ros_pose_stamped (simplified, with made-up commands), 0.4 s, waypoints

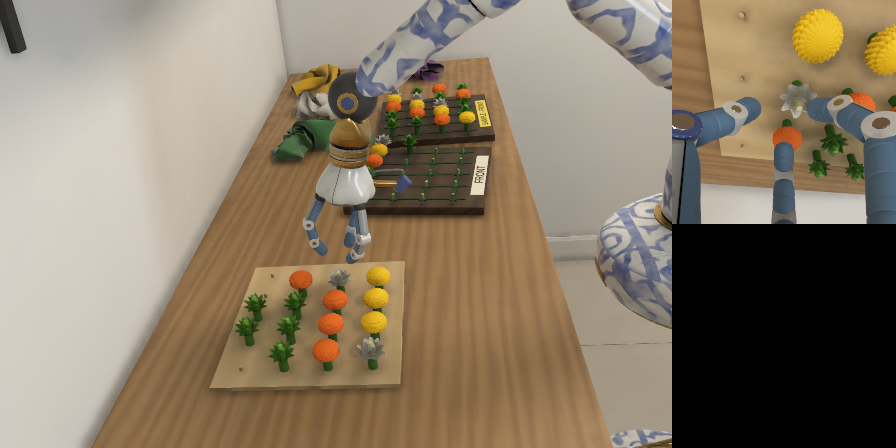R 629 10 88, 18 3 -98, 34 94 9, 42, tips 0 -29 146, 25 15 146, -25 14 147. Base. Camera 469 1045 663, 14 -88 -45, -99 -10 -11
pose: {position: {x: 0.6289, y: 0.0104, z: 0.0876}, orientation: {x: 0.176, y: 0.980, z: 0.032, w: 0.084}}
gripper: {position: 0.0423}
thumb: {thumb_x: 0.0000, thumb_y: -0.0294, thumb_z: 0.1462}
index: {index_x: 0.0250, index_y: 0.0151, index_z: 0.1463}
middle: {middle_x: -0.0251, middle_y: 0.0144, middle_z: 0.1465}
base: {forward: 0.0000, left: 0.0000, turn_left: 0.000}

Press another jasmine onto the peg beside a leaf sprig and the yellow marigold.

pose: {position: {x: 0.6323, y: 0.0286, z: 0.0762}, orientation: {x: 0.176, y: 0.980, z: 0.032, w: 0.083}}
gripper: {position: 0.0424}
thumb: {thumb_x: 0.0000, thumb_y: -0.0295, thumb_z: 0.1462}
index: {index_x: 0.0245, index_y: 0.0151, index_z: 0.1462}
middle: {middle_x: -0.0251, middle_y: 0.0144, middle_z: 0.1466}
base: {forward: 0.0001, left: 0.0002, turn_left: 0.000}
